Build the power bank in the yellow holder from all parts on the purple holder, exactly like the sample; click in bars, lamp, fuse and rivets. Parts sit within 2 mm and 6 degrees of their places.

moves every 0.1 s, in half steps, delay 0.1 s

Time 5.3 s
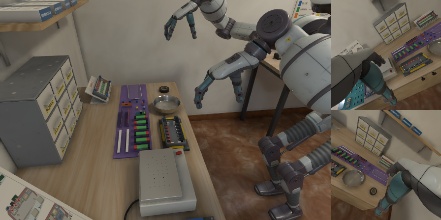C534 R519573528500600500401500485119t521486652i530630654m506630655e600581611 L543590395500600500599500514119t522514652i530370654m506370654e624579306

hold
B501501501
B502505503
B505511505
B508517508
B510522511
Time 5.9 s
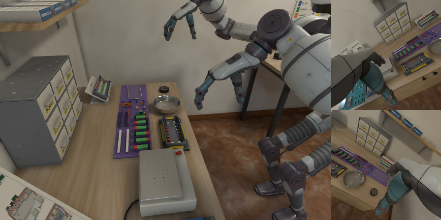C534 R518573525500600499401500485119t521486652i530630654m506630655e598581609 L543589392500600500599501514119t522514652i530370654m506370654e624579303

B512527514
B514531515
B515534516
B516536518
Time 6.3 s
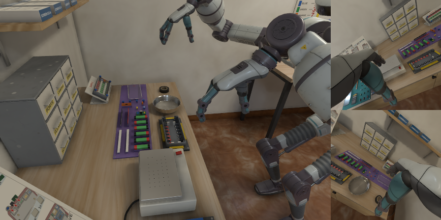C534 R512573504500600500402500481119t521486652i530630654m506630655e587581588 L542589372500600500598501519119t522514652i530370654m506370654e628579285

B517538519
B517539519
B517538519
B517537519
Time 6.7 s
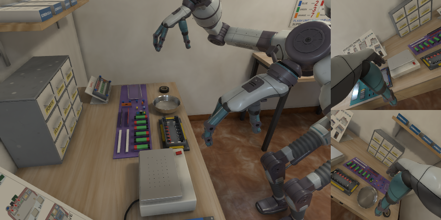C534 R506573480500600500403500476119t521486652i530630654m506630655e579581571 L542590350500600500597500523119t522514652i530370654m506370654e632579269

B516535518
B515533516
B513529514
B511525512
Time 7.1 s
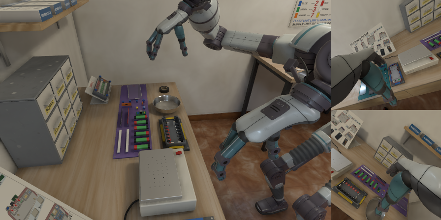C534 R501573454500600500404500471119t521486652i530630654m506630655e569581549 L544590326500600500596500528119t522514652i530370654m506370654e638579251

B509520510
B507515508
B504510505
hold
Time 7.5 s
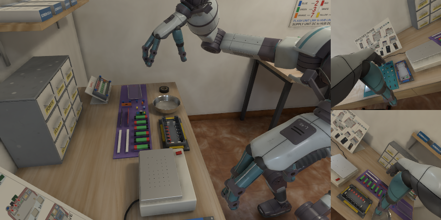C534 R499573438500600500405500468119t521486652i530630654m506630655e564581536 L546590312500600500595500531119t522514652i530370654m506370654e642579239

hold
hold
hold
hold
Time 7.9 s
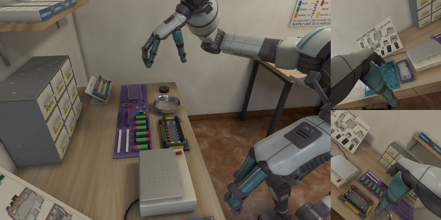C534 R499573437500600500405500468119t521486652i530630654m506630655e564581534 L546589311500600500595500531119t522514652i530370654m506370654e642579238

hold
hold
hold
hold
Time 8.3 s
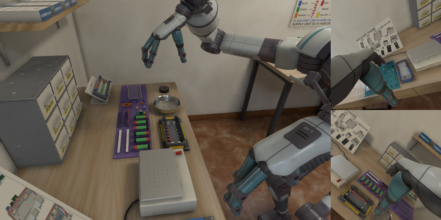C534 R499573437500600500405500468119t521486652i530630654m506630655e564581534 L546590311500600500595500532119t522514652i530370654m506370654e642579238

hold
Ri501500500
Ri502500500m502500500
Ri503500500m503500500
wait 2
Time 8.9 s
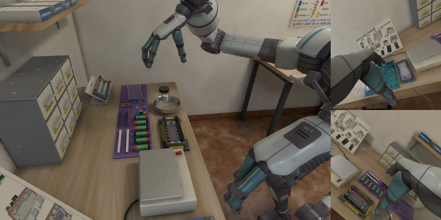C534 R499573437500600500405500468119t521486652i533629654m508630655e564581534 L546590311500600500595500532119t522514652i530370654m506370654e642579238

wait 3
R485500506500502500500t500503501i501494501m500497500
R466500515t500506501i501490501m500493500
R436500528500506503500t500509501i500489500m500490500
R408500541499510506500t500510501i500490500m500489500
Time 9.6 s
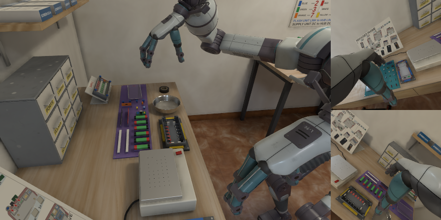C534 R494573439500600500405500469111t522491653i534621655m509625654e563581533 L546590311500600500595500532119t522514652i530370654m506370654e642579238

R387502550499512506500t500510500i500490500m500490500
R378502554499512506500t500511500i500490500m500490500
R374500555498512507500t500510500i500490500m500489500e482500479
R377504555499512508500t500510500i500490500m500489500e480498477
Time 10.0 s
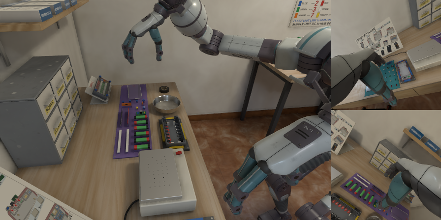C534 R474573448498600499403498476088t522503653i534609655m509613654e560582530 L546590311500600500595500532119t522514652i530370654m506370654e642579238

R384524552500512507500t500510500i500489500m501489500e482502479
R397556545500512507500t500510500i500489500m501489500
R422592533500508507500t500509500i500489500m500489500
R452620523502504506500t500509500i500489500m500489500
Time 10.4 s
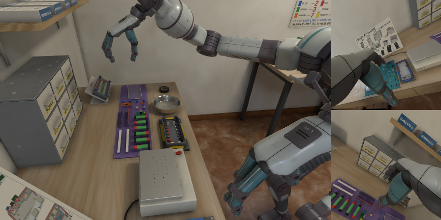C534 R450578457495600498401495484062t522515653i534595655m509599655e556583525 L546590311500600500595500532119t522514652i530370654m506370654e642579238

R477638512t500509500i500489500m500489500
R491640504501502504500t500510500i500489500m500490500e534544529
R498642501t500510500i500489500m500490500
R500638500t500511500i500494500m500489500
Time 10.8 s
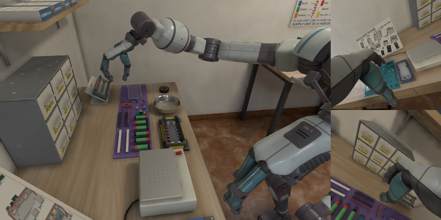C534 R443605461493600499401493486036t522527654i534581655m509585655e560592529 L546590311500600500595500531119t522514652i530370654m506370654e642579238

R500632500t500511500i500495500m500495500
R500618500t500507500m500495500
R500588500t501509497i499494498m499494498e512522506
R502556499t500501500i500499500m500498500e509510506
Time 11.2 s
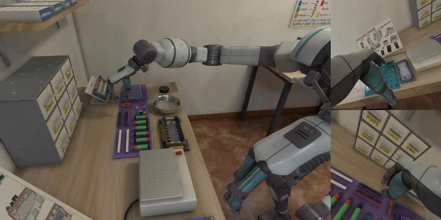C534 R443631461492600499401492486015t522539654i534574655m509576655e565601532 L546590311500600500595500531119t522514652i530370654m506370654e642579238

R500522500t500503499i500499499m500499499
Rt501512497i499495499m500495498
R500502500t499499500i500502500m500501500
Rt499500500i500501500m500500501
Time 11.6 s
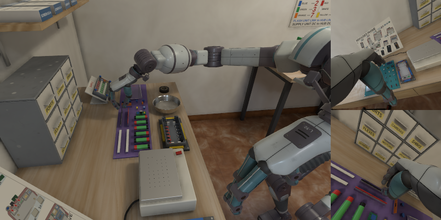C534 R443639461492600499401492486005t522546652i533570654m509571653e566602532 L546590311500600500595500532119t522514652i530370654m506370654e642579238

Rt499494502i501504501m500503502
hold
Rm500501500
hold
R500502500
R498518501
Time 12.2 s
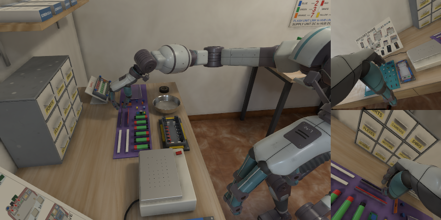C534 R443639460492600499401492486010t521543653i534573654m509573654e566602532 L546590311500600500595500532119t522514652i530370654m506370654e642579238

R498538504
R498548504
R498542501
R500526500
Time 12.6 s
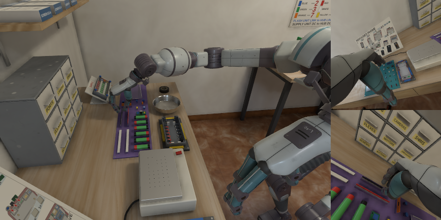C534 R443645461492600499401492486010t521543653i534573654m509573654e567604532 L546590311500600500595500532119t522514652i530370654m506370654e642579238

hold
hold
hold
Rt500502500i500499500m500499500
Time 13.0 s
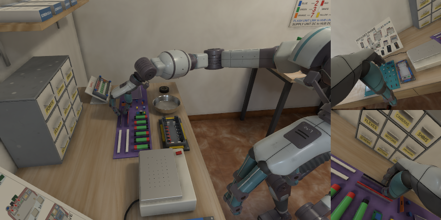C534 R443648461492600499401492486010t521543653i534573654m509573654e567605532 L546590311500600500595500532119t522514652i530370654m506370654e642579238

Rt500505500i500496500m500495500
Ri500495500
Rt500504500i500495500m500495500
Rt500504500i500495500m500495500
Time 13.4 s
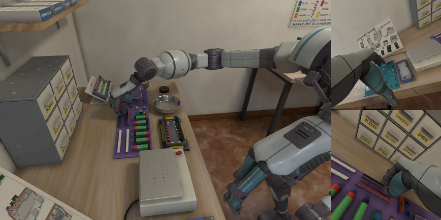C534 R443648461492600499401492486002t521547653i534569655m509569654e567605532 L546590311500600500595500532119t522514652i530370654m506370654e642579238

Rt500500499i500499500m500499500
Rt500503499i499499499m500499499
Rt501507498i499498499m500498498
R500498500
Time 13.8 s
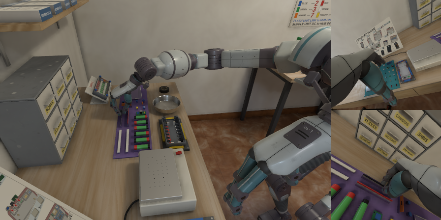C534 R443648461492600499401492486000t521547653i534567655m509567655e567605532 L546590311500600500595500532119t522514652i530370654m506370654e642579238

R500484500i499497499m500497499
R503468498i499496498m499496498
R524452489
R552448479502500499500
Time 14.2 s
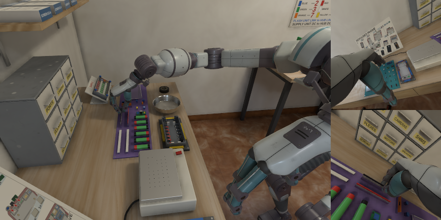C534 R443644461492600499401492486000t522548653i533567654m509567654e567604532 L546590311500600500595500532119t522514652i530370654m506370654e642579238

R584460465504502499500
R606480455506502501500e532478536
R620496447506502501500e535480536
R626500448504502499500
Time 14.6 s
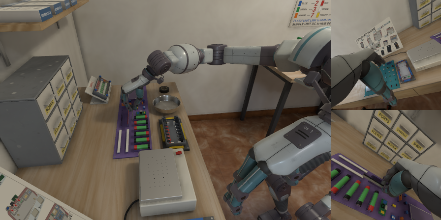C534 R465637452490599502401491487000t522548653i533567654m509567654e574599540 L546590311500600500595500531119t522514652i530370654m506370654e642579238

R627502447505500496500
R627502447506500498500
R628502444506502498500
R626502445506502498500
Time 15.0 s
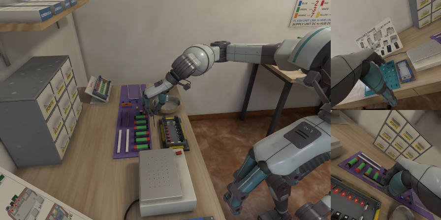C534 R488637443490599506401490487000t522548653i533567654m509567654e577598543 L546590311500600500595500531119t522514652i530370654m506370654e642579238

R617502449e496506495
R606502455503502498500e491506492
R578502467503502498500e487508490
R550502477503500498500
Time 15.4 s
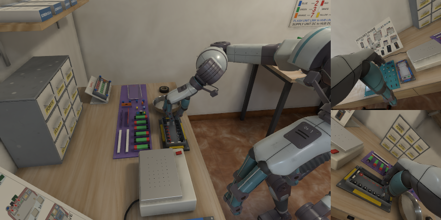C534 R511637434489599508401490489000t522548653i533567654m509567654e578599543 L546590311500600500595500532119t522514652i530370654m506370654e642579238

R524502489t500506498i500497499m500497499
hold
hold
hold
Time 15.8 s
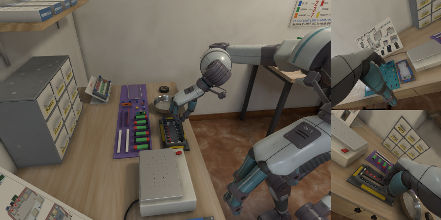C534 R516637432490599509401491488000t521549653i534567654m509567654e576601542 L546590311500600500595500532119t522514652i530370654m506370654e642579238

hold
R496508495506500491500
R494516492509502486500
R495524494508502487500
R499526498504500495500
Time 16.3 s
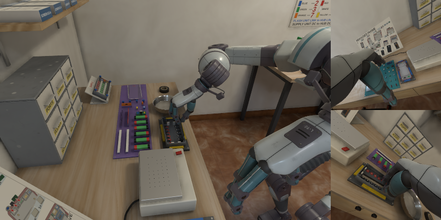C534 R515639431495599512401497488000t521549653i534567654m509567654e573602539 L546589311500600500595500532119t522514652i530370654m506370654e642579238

R501522502
R503516500
R502510499500496500500
R499504498500494500500
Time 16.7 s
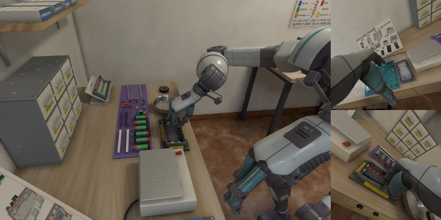C534 R515644431498599514401499489000t521549653i534567654m509567654e573604538 L546589311500600500595500531119t522514652i530370654m506370654e642579238

R499500498500494500500
R500500500500494500500
R500502497500498500500
R500504497500502500500
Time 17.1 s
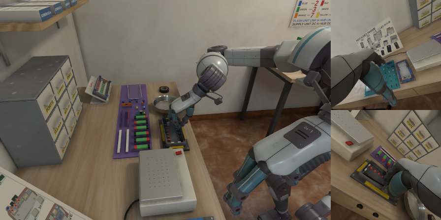C534 R515644431497599514401499484000t521549653i534567654m509567654e574604539 L546590311500600500595500532119t522514652i530370654m506370654e642579238

hold
R500502497
hold
hold
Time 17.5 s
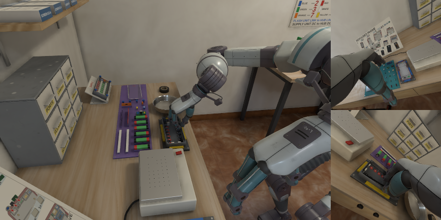C534 R515645431497599514401499485000t521549653i534567654m509567654e574605538 L546590311500600500595500531119t522514652i530370654m506370654e642579238

hold
Rt501503499i500498500m500498499
Rt501500500i500499500m500499500
Rt500499500i500501500m500501500
hold
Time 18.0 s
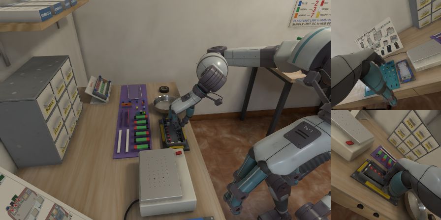C534 R515645431497599514401499485000t521547653i534567655m509567655e573605538 L546590311500600500595500532119t522514652i530370654m506370654e642579238

Rt500499500i500502500m500502500
Rm500502500
Rt500496500i500504500m500504500
Ri500503500
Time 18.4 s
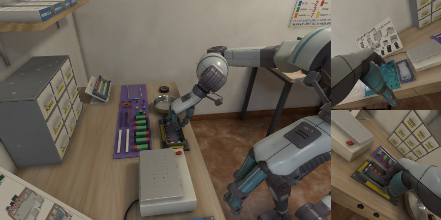C534 R515645430497599514401499485003t520546653i534569655m509569655e573605538 L546590311500600500595500532119t522514652i530370654m506370654e642579238

Rt500498500
Rt501499500i500501500m500502500
R500490500
R500474500
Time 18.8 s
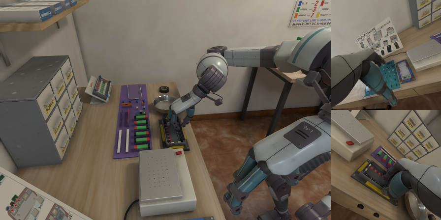C534 R515645430497599514401499485009t521543653i534572654m509573655e573605538 L546590311500600500595500532119t522514652i530370654m506370654e642579238

R478466511498502501500
R443472531496502501500
R407484550494500502500e518470524
R386494561492500503500
